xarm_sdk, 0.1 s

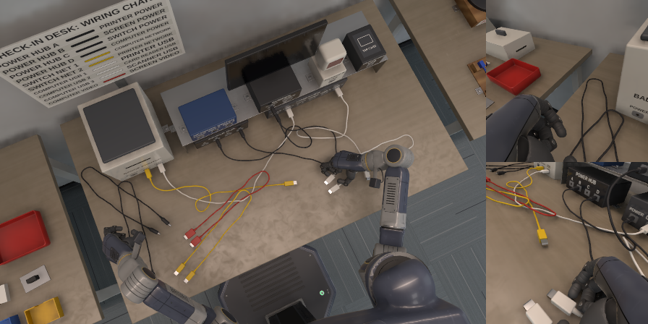R 342 -314 759, -27 38 -89, 82 57 0, 16, tips 17 25 107, 17 69 108, 6 44 74, -10 40 66, -22 39 60. L 457 331 873, 38 -29 -88, -61 -79 0, 13, tips 17 -27 107, 17 -67 108, 7 -43 74, -10 -40 66, -22 -39 59. Base. Camera 302 36 1996, 17 -8 -98, -42 -91 0
right.set_servo_cartesian([342.4, -314.1, 758.7, -179.7, -27.7, 124.8])
right.set_gripper_position(144)
right.move_thumb(16.9, 24.8, 106.5)
right.move_index(17.0, 68.5, 107.7)
right.move_middle(6.2, 43.7, 74.1)
right.move_ring(-10.3, 40.3, 66.0)
right.move_little(-21.7, 38.7, 59.7)
left.set_servo_cartesian([457.1, 330.7, 873.3, 180.0, -28.3, -37.4])
left.set_gripper_position(117)
left.move_thumb(17.0, -27.0, 106.5)
left.move_index(17.2, -67.1, 108.1)
left.move_middle(6.5, -43.3, 74.5)
left.move_ring(-9.8, -39.9, 65.8)
left.move_little(-21.6, -39.1, 59.4)
base.move(0.0, 0.0, 0.0)

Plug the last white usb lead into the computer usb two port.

right.set_servo_cartesian([338.8, -316.8, 757.2, -179.6, -27.7, 124.8])
right.set_gripper_position(146)
right.move_thumb(16.8, 24.6, 106.6)
right.move_index(16.6, 68.4, 107.6)
right.move_middle(6.1, 43.7, 74.3)
right.move_ring(-10.4, 40.3, 66.0)
right.move_little(-21.4, 38.7, 59.8)
left.set_servo_cartesian([457.0, 330.7, 873.4, 180.0, -28.3, -37.4])
left.set_gripper_position(119)
left.move_thumb(17.3, -27.2, 106.8)
left.move_index(16.6, -67.6, 108.2)
left.move_middle(6.5, -43.3, 74.6)
left.move_ring(-9.8, -39.9, 65.9)
left.move_little(-21.5, -38.6, 59.5)
base.move(0.2, 0.1, 0.0)
